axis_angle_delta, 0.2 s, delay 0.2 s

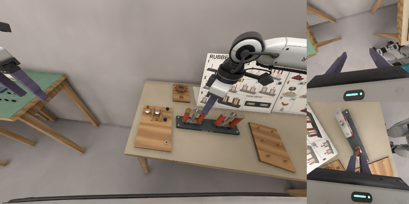R 421 -240 137, 1 -1 -100, -75 66 -1, 14. L 433 453 229, 0 0 -100, -22 -98 0, 92. Base. Head -1 48. Camera 148 -1 497, 67 -1 -75, -2 -100 0

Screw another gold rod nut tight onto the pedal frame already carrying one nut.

right position: 0.0 0.0 -0.3; rotation: 0.01 0.00 -1.00 50.4; gripper: 0.0
left position: 0.0 0.0 0.0
